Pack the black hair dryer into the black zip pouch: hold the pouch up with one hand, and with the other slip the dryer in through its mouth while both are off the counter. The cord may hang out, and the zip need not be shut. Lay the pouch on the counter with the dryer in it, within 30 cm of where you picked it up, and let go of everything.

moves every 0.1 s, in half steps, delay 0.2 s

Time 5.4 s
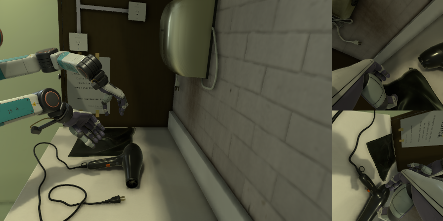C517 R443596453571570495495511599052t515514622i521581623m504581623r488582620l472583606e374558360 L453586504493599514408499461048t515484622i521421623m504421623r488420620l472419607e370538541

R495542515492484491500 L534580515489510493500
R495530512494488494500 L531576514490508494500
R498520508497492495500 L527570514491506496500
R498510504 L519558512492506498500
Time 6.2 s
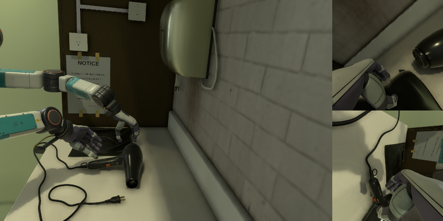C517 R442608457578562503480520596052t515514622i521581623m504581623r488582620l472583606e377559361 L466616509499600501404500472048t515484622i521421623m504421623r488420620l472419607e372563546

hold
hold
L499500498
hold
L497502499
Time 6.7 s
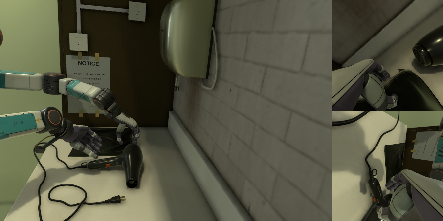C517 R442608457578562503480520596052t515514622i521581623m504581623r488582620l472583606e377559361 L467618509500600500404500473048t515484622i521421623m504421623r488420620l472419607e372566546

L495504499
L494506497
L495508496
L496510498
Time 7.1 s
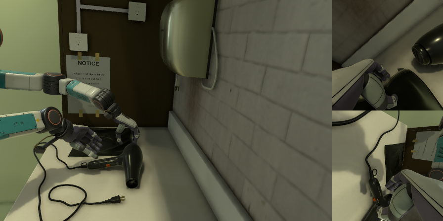C517 R442608457578563503480520596052t515514622i521581623m504581623r488582620l472583606e377559361 L466619509500600500404500473048t515484622i521421623m504421623r488420620l472419607e372566546

L497510499
L499510498
L499508498
L500508500
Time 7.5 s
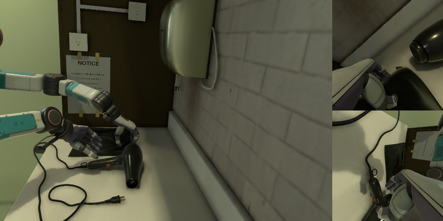C517 R442608457578563503480520596052t515514622i521581623m504581623r488582620l472583606e377559361 L466621509500600500404500473048t515484622i521421623m504421623r488420620l472419607e372567547

L498508501
L498510501
L500514500
L500500500
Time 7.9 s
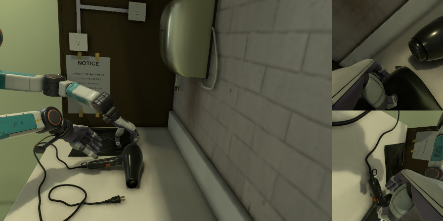C517 R442608457578562503480520596052t515514622i521581623m504581623r488582620l472583606e377559361 L466623508500600500404500473047t515484622i521421623m504421623r488420620l472419607e372568547

hold
hold
hold
Lm500499500
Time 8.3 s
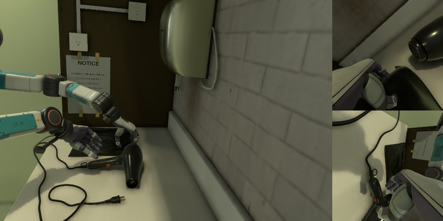C517 R443609457578563503480520596052t515514622i521581623m504581623r488582620l472583606e377559361 L466623508500600500404500473047t515484622i521421623m504422623r488420620l472419607e372568546

hold
Lt500498500i500503500m500503500r500503500l500503501
Lt500496500i500505500m500505500r500505500l500505501
Li500505500r500505500
L500502500i500505500m500505500r500506500l500505501
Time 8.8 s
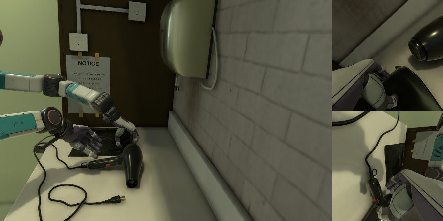C517 R442608457578563503480520596052t515514622i521581623m504581623r488582620l472583606e377559361 L466623508500600500404500473046t515483622i521422623m504422623r488422620l472420607e372568546

Lt500496500i500505500m500505500r500506500l500506500
Li500505500m500505500r500506500
Lt500495500i500505500m500505500r500506500l500505500
L498504501t500495500i500505500m500505500r500506500l500506500
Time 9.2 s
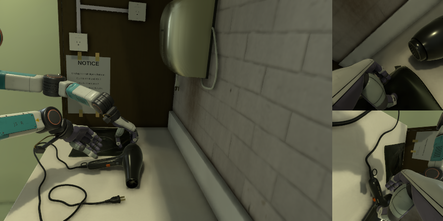C517 R442608457578562503480520596052t515514622i521581623m504581623r488582620l472583606e377559361 L466623508500600500404500473038t515481622i521429623m504428623r488429620l472428608e372569546

Lt500494500i500505500m500505500r500506500l500506500
L500502500t500494500i500506500m500505500r500506500l500506500
Lt500493500i500506499m500505500r500506500l500504500
Lt500493500i500506499m500505500r500506500l500504500
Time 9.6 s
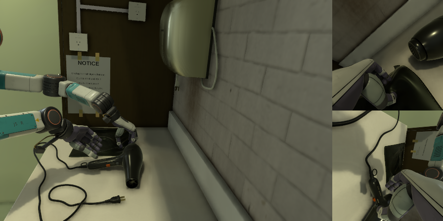C517 R442608457578562503480520596052t515514622i521581623m504581623r488582620l472583606e377559361 L465623508500600500404500473029t515478622i521435623m504433623r488436620l472435608e372569547

Lt500493499m500506499r500506500l501504500
Lt500492500m500506500r500506500l501504500
Lt500492499i500503499m500505500r500506500l500504500
Li500505499m500505500r500506499l500505499
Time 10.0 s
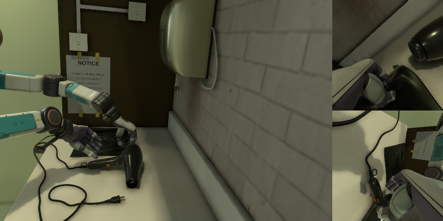C517 R442608457578562503480520596052t515514622i521581623m504581623r488582620l472583606e377559361 L465623508500600500404500473018t515473622i521441622m504439623r488444620l472440608e372568546

Lt500492499i500503499m500506500r500506499l500505499
Li500498501m500505500
Lt500493500i500499500m500505500r500503500l500501500
Lt500493500i500503499m500506500
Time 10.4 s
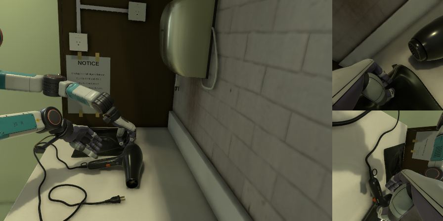C517 R442608457578563503480520596052t515514622i521581623m504581623r488582620l472583606e377559361 L465623508500600500404500473007t515467622i521444621m504446623r487450619l472446607e372569546

Lt500493500i500504499
Lt500492499i500497501l500502500
Lt500496498i500496501l500504499
Li500501500
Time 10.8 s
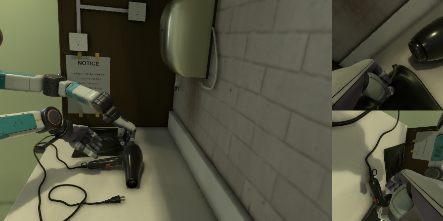C517 R442608457578562503480520596052t515514622i521581623m504581623r488582620l472583606e377559361 L466622508500600500404500473001t515464624i521445621m504450624r487452620l472446607e372568546

L498504501i500504499
Lt500498499i500503499
Li500504499
L500502500
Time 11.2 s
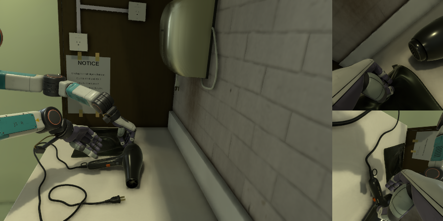C517 R442608457578563503480520596052t515514622i521581623m504581623r488582620l472583606e377559361 L466622508500600500404500473000t515463623i521444621m504451624r487452620l472450606e372568547

Li500502499
Li500504499
L498504501
Li500501500
Li500503499
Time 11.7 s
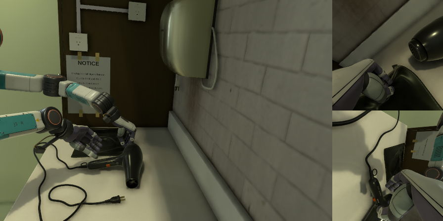C517 R442608457578563503480520596052t515514622i521581623m504581623r488582620l472583606e377559361 L466622508500600500404500473000t515463623i521447621m504451624r487452620l472450606e372568546

Lt501492497m500503498
Lt503477490i499511496m501508496
Lt505464480i498518492m501512494
Lt506459474i497521489m502514492
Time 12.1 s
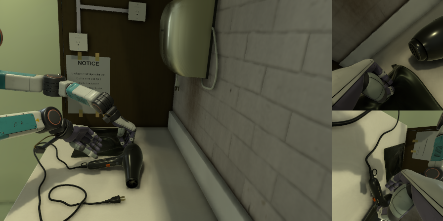C517 R442608457578562503480520596052t515514622i521581623m504581623r488582620l472583606e377559361 L466622509500600500404500473000t515463623i522448620m504451624r487452620l472450606e372568547

hold
hold
hold
Lt507461475i497521489m502513493
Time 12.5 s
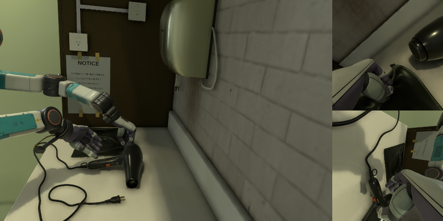C517 R442608457578562503480520596052t515514622i521581623m504581623r488582620l472583606e377559361 L466622509500600500404500473000t515460622i521449620m504452623r487452620l472450606e372568547

R500502500 L499500498
R499508503 L498496497
R497518506 L495486496501500502500t507461475i497522489
R496528509 L492472493504500502500
R494534510 L487460489505500501500
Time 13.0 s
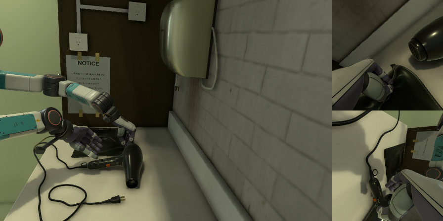C517 R442609457578563503480520596052t515514622i521581623m504581623r488582620l472583606e377559361 L465622508500600500404500473000t515459622i522449620m504452624r487452620l472450606e372568547

R494534510 L483448487507500500500i497522488
R496532509 L481438488508500502500
R500524507 L481432488508500502500
R499518505t500503500i500498500m500497500r500497500l500497501 L480426486509502499500e499450498
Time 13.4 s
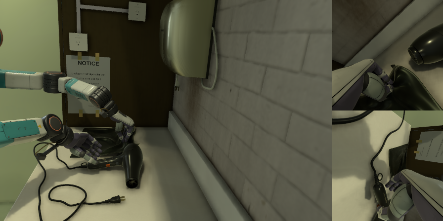C517 R442616460578563503480520596052t515514622i521581623m504581623r488582620l472583606e380560363 L463614506499600504404500473000t515459622i522449620m504452624r487452620l472450606e372564547

R497512502t500505500i500496500m500495500r500495500l500495501 L480416486511504498500e498444497
R498504501i500496500m500495500 L480408489511506498500e495446499
R499502498i500495500m500495500r500495500l500496501 L479410487508508498500e492448502
Ri500495500m500495500r500494500l500497501 L481412488504508495500
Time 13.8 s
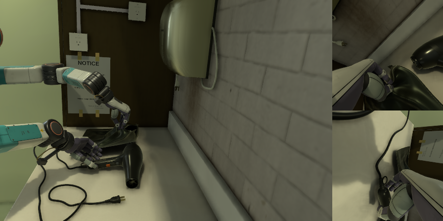C517 R441621461578562504480520596048t515516622i521580623m504578623r488580620l472581607e382561364 L459597504500599511403503474000t515458622i522448620m504452624r487452620l472450606e372553547

Rt500501500i500495500m500495500r500494500l500495501 L480412486502508496500e488448503
R500500500t500502500i501494500m500495500r500494500l500495500 L480410486501508497500e483432498
Rt500505500i501494500m500495500r500494500l500495500 L478404483500510496500e477426500
Rt500505500i501494500m500495500r500494500l500495500 L477404484500512496500e476430498
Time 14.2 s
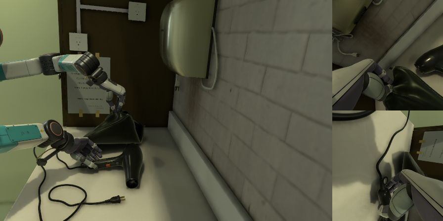C517 R441621461578563504480520596040t515519622i520575623m504572623r488573620l472576608e382561364 L454577501503599515402506480000t515458622i522448620m504452624r487452620l472450606e369541547

Rt500506500i500494500m500495500r500494500l500494500 L478408485500510496500e476440495
Rt500501500i500494500m499500500r500494500l500494500 L479412484498510497500e474440492
Rm500501500r500494500l500494500 L481414483498510497500e473444490
Rt501515496i500493499m500496499r500497500 L480420486500508496500e477452488
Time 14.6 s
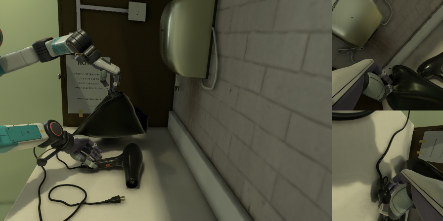C517 R441621461578563503480520596030t515522623i521568623m504567623r488566620l472569608e382561364 L449556498508599515401510488000t515458622i522448620m504452624r487452620l472450606e364526547

Rt503530489i499486496m501492497 L484432488498506497500e475454489
Rt502526491i499489497m500493498 L488446491498506497500e481464491
Ri499487497 L492464493e489482493
Rt503526491i499483496m500490497 L495482499
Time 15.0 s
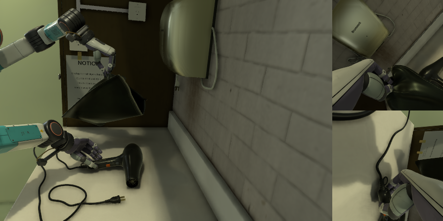C517 R441621461578563503480520596027t515524622i521566623m504566623r488561620l472563608e382561364 L446539494512598513401512494000t515458622i522448620m504452624r487452620l472450606e359514544

Rt503528489i499482495m501489496 L497492499
hold
hold
hold
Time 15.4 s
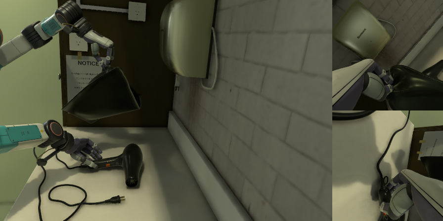C517 R441621461578563503480520596027t515525622i521567623m504567623r488561620l472563608e382561364 L444534493513598512401513496000t515458622i522448620m504452624r487452620l472450606e357512543

hold
hold
hold
hold
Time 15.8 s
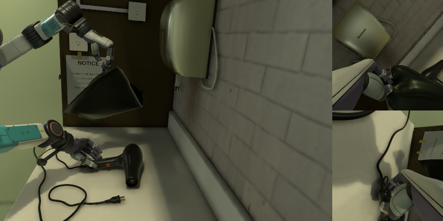C517 R441621461578562503480520596026t515526622i521567623m504567623r488561620l472563608e382561364 L444534493513598512401513496000t515458622i522448620m504452624r487452620l472450606e357512543

hold
hold
hold
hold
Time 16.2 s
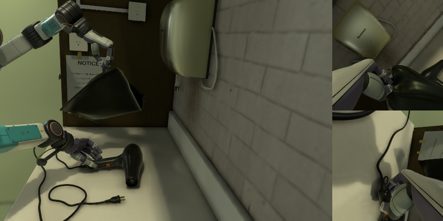C517 R441621461578562503480520596026t515526622i521567623m504567623r488561620l472563608e382561364 L444534493513598512401513496000t515458622i522448620m504452624r487452620l472450606e357512543

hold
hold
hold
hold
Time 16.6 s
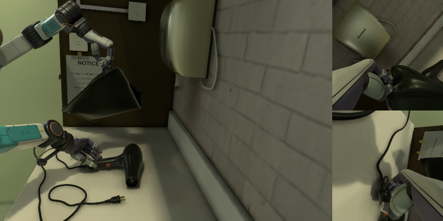C517 R441621461578562503480520596026t515526622i521567623m504567623r488561620l472563608e382561364 L444534493513598512401513496000t515458622i522448620m504452624r487452620l472450606e357512543

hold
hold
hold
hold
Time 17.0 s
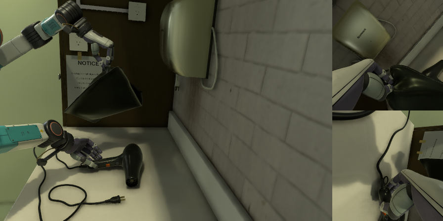C517 R441621461578562503480520596026t515526622i521567623m504567623r488561620l472563608e382561364 L444534493513598512401513496000t515458622i522448620m504452624r487452620l472450606e357512543

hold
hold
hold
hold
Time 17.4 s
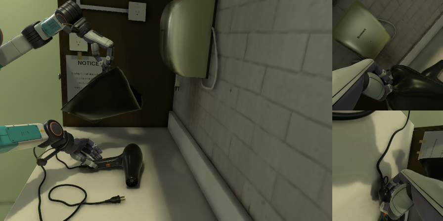C517 R441621461578562503480520596026t515526622i521567623m504567623r488561620l472563608e382561364 L444534493513598512401513496000t515458622i522448620m504452624r487452620l472450606e357512543

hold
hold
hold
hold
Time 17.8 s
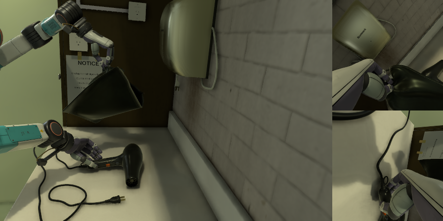C517 R441621461578562503480520596026t515526622i521567623m504567623r488561620l472563608e382561364 L444534493513598512401513496000t515458622i522448620m504452624r487452620l472450606e357512543

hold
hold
Rt504528490m500489496
hold
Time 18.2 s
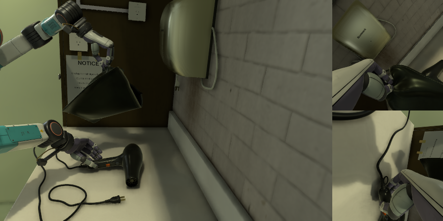C517 R441621461578562503480520596026t515526622i521567623m504567623r488561620l472563608e382561364 L444534493513598512401513496000t515458622i522448620m504452624r487452620l472450606e357512543

hold
hold
hold
hold
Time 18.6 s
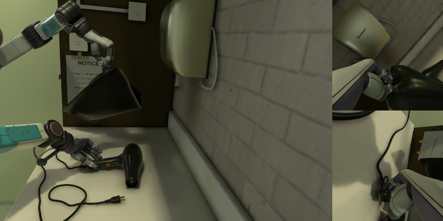C517 R441621461578562503480520596026t516525622i521567623m503567623r488561620l472563608e382561364 L444534493513598512401513496000t515458622i522448620m504452624r487452620l472450606e357512543

hold
hold
hold
hold
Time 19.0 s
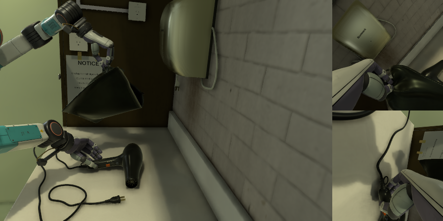C517 R441621461578562503480520596026t516525622i521567623m503567623r488561620l472563608e382561364 L444534493513598512401513496000t515458622i522448620m504452624r487452620l472450606e357512543

hold
hold
hold
hold
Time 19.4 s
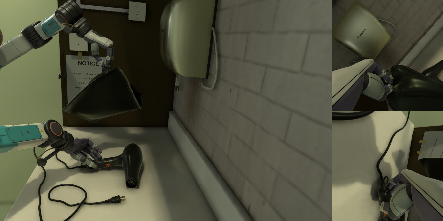C517 R441621461578562503480520596026t516525622i521567623m503567623r488561620l472563608e382561364 L444534493513598512401513496000t515458622i522448620m504452624r487452620l472450606e357512543

Rt502528489
hold
hold
hold
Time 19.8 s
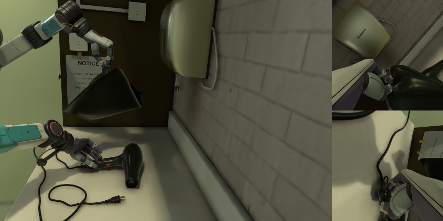C517 R441621461578562503480520596026t516525622i521567623m503567623r488561620l472563608e382561364 L444534493513598512401513496000t515458622i522448620m504452624r487452620l472450606e357512543

hold
hold
hold
hold
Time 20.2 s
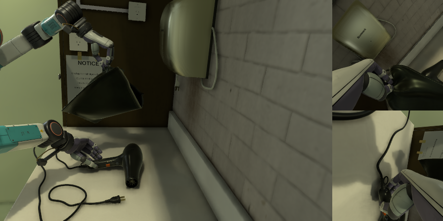C517 R441621461578562503480520596026t515525622i521567623m503567623r488561620l472563608e382561364 L444534493513598512401513496000t515458622i522448620m504452624r487452620l472450606e357512543

hold
hold
hold
hold
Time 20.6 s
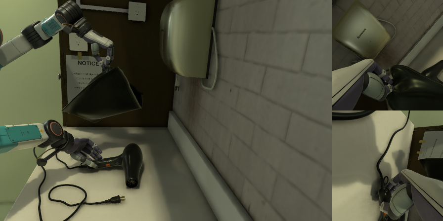C517 R441621461578562503480520596026t515525622i521567623m503567623r488561620l472563608e382561364 L444534493513598512401513496000t515458622i522448620m504452624r487452620l472450606e357512543

hold
hold
hold
hold
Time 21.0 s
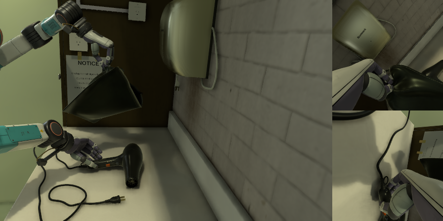C517 R441621461578562503480520596026t515525622i521567623m503567623r488561620l472563608e382561364 L444534493513598512401513496000t515458622i522448620m504452624r487452620l472450606e357512543

Rt502527490m501489496
hold
hold
hold
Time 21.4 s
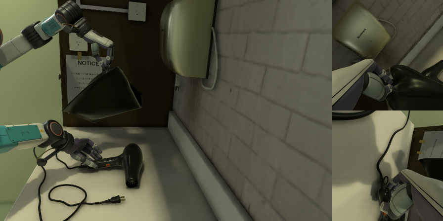C517 R441621461578562503480520596026t515525622i521567623m503567623r488561620l472563608e382561364 L444534493513598512401513496000t515458622i522448620m504452624r487452620l472450606e357512543

hold
hold
hold
hold
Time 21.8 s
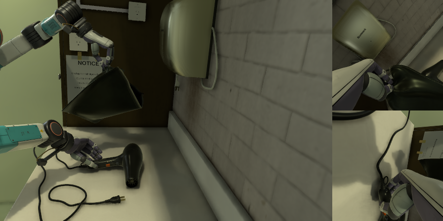C517 R441621461578562503480520596026t515525622i521567623m504567623r488561620l472563608e382561364 L444534493513598512401513496000t515458622i522448620m504452624r487452620l472450606e357512543

hold
hold
hold
hold
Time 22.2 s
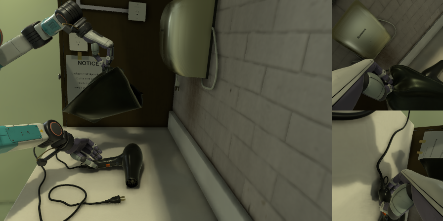C517 R441621461578562503480520596026t515525622i521567623m504567623r488561620l472563608e382561364 L444534493513598512401513496000t515458622i522448620m504452624r487452620l472450606e357512543

hold
R501494502498504501500 L500498500500502500500
R502488503498508501500
R502478508499514503500 L497498499500504500500
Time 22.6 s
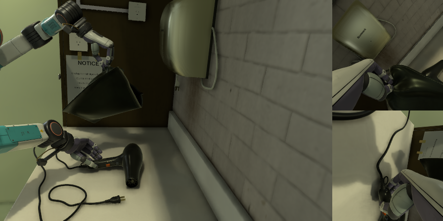C517 R441621461578562503480520596026t515525622i521567623m504567623r488561620l472563608e382561364 L444534493513598512401513496000t515458622i522448620m504452624r487452620l472450606e357512543

R504468511500520504500t503531488i499480495m501487495 L496498498503506501500
R508456514501526506500t504535485i499479494m501486495 L498496497503508501500
R509450516500530507500t506539482i499477493m501485494 L497496495501510502500
R511448515500532507500i499477492 L495498496501510502500
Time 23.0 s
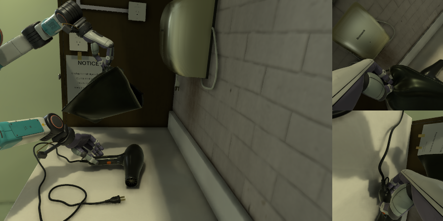C517 R442617462576564495489520597026t514525622i521566623m504567623r488561620l472563608e385562366 L444534493513598513401513499000t515458622i522448620m504451624r487452620l472450606e357512543

R513450511502532508500t506538482m500485493 L496496498502510499500e493492504
R517448506502532508500 L495496496502510499500
R521446504502532508500 L494496494501508502500e493490500
R526448501505534509500 L495498496501510502500e495490499
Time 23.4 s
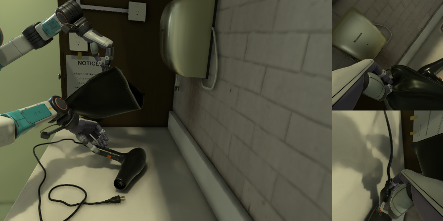C517 R445607464568570479511519598026t514525622i521566623m504566623r488561620l472563608e393563372 L444534492513598513401512507000t515458622i522448620m504451624r487452620l472450606e357512544

R529450497506534510500t506540481m501488495 L495496496503510501500
R528450493504532511500 L497496495503510501500
R530450487506532510500 L496496493500512500500
R528452477508534509500 L494496490500514500500t507462475
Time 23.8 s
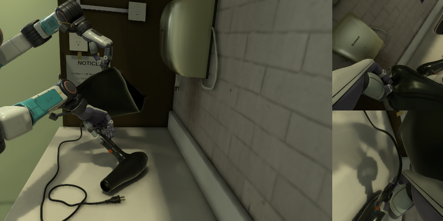C517 R450596464554577466534517593025t514525623i520565623m503564622r488561620l472563608e400562378 L443533491513598513402511514000t515458622i522448620m504451624r487452620l472450606e355510544

R526452466508532509500 L494496485500516500500e498498501
R525448451511530510500e492482491 L494496478498518501500e495492499
R523450440512532509500 L494496474497522499500e500498500
R523454436512530509500 L493496472497524499500e504506502
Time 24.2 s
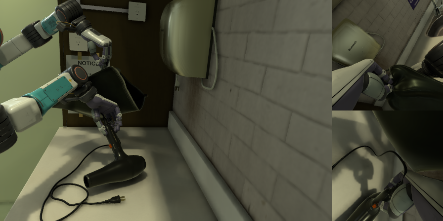C517 R456586458537584460554516583025t516525623i520566623m504564622r488561620l472563608e403560381 L443533489514598512404511525000t515458622i522448620m504451624r487452620l472450606e356511545

R523456436512528509500 L493498472497524499500e503504501
R522454434514528508500 L494498469497526499500e501500497
R521452430514530508500 L491498468497526499500e503504498
R520450428515530510500 L492496470496524498500e503504498
